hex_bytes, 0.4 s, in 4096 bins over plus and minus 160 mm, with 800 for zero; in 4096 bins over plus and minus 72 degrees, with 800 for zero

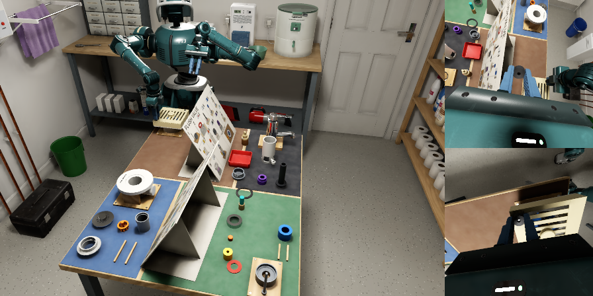R -341 846 1462, 0 100 0, 19 0 98, 22. L -134 599 1442, -19 75 -63, -96 0 28, 21. Base. Camera 957, 0 58 81, 100 0 0

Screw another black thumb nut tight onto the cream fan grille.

7F680B7E87FD7FC8E5DC4800800800800800800FE4800800800
